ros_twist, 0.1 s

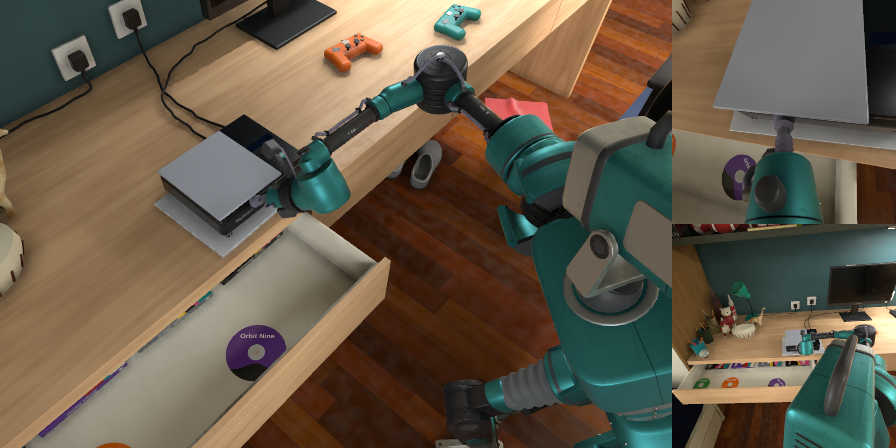R 538 -367 220, 72 -38 -58, -46 -89 0, 40. Camera 438 323 1026, -5 -61 -79, -100 6 2

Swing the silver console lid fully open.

twist: {linear: {x: 0.010, y: -0.011, z: 0.078}, angular: {x: -0.05, y: -0.09, z: 0.00}}
gripper: {position: 0.040}
